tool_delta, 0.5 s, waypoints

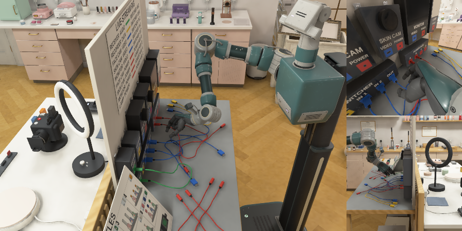R -43 863 1076, -65 72 -26, -38 0 93, 16, tips 15 25 124, 15 68 125, 7 43 74, -10 40 66, -21 39 59. Base. Camera 972, -2 58 81, 100 3 0

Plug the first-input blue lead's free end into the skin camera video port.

R509486423548496449501t500500500i500500500m500500500r500500500l501500500 B500500500
